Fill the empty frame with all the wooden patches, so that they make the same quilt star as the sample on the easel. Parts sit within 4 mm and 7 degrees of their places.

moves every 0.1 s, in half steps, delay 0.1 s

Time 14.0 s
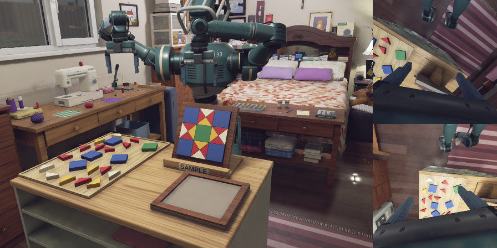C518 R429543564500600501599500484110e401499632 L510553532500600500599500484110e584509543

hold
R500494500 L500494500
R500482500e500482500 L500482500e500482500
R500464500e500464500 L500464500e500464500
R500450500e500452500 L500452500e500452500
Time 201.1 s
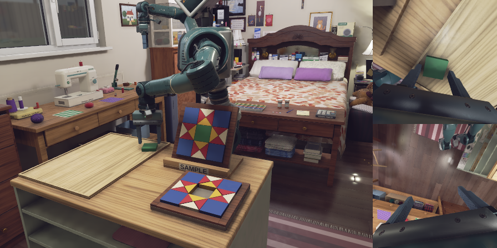C518 R439524685501600500505500400110e500481726 L459608523500600500400500505066e511535471

L500518500
L498510498500498500485
L500506500
hold
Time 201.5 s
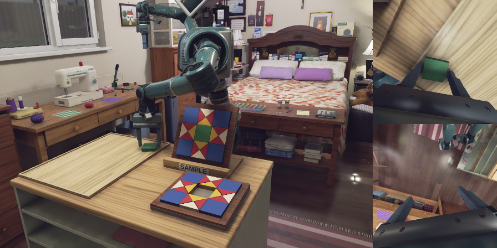C518 R439524684501600500505500400110e500481726 L459611522499600500400499505063e510536471

hold
L500502500
L500502500500500500494
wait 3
L502484500
L503464496500502500500
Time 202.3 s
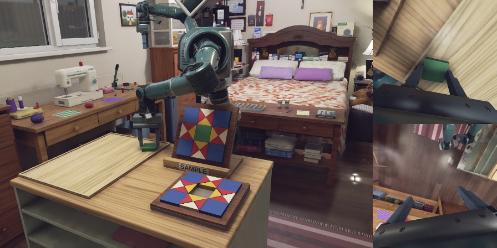C518 R439524685501600500505500400110e500481726 L459611523500600500400500504056e510536471

L508448475500506500500
L516448452500508498500
L525462425500510498500
L530478406500512500500
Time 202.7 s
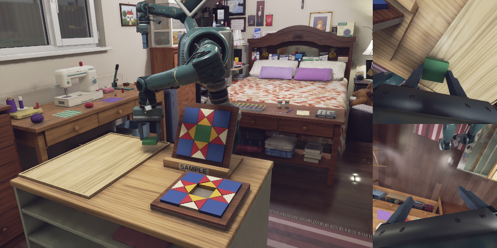C518 R439524685501600500505500400110e500481726 L460603518500600500400500508056e515528470

L533492396500512500500e565408509
L536498394500510500500e561426514
L538500395500510500500
L539500397500512500500
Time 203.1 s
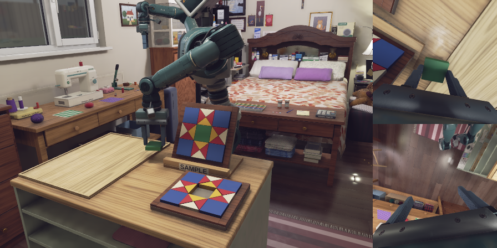C518 R439524685501600500505500400110e500481726 L468600494500600500401500517056e528510471

L543498398500512500500
L547498400500512500500
L551500401498512500500
L554500404498512500500
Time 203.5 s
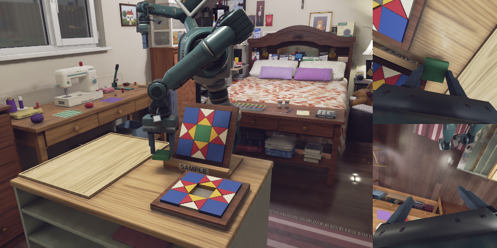C518 R439524685501600500505500400110e500481726 L476600476500600501403500524056e536500475

L558500406500512500500
L560500407500512500500e527498508
L561500411500512500500
L565500411500512500500
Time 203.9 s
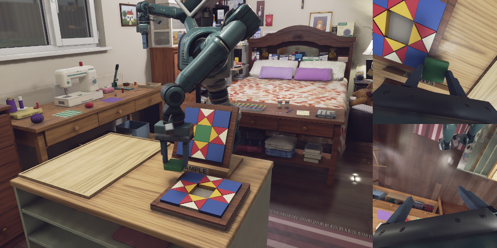C518 R439524685501600500505500400110e500481726 L489600454499600500405499533056e541497478

L567502414498512500500
L562504419498512500500
L551510433500512500500
L541518448500512498500
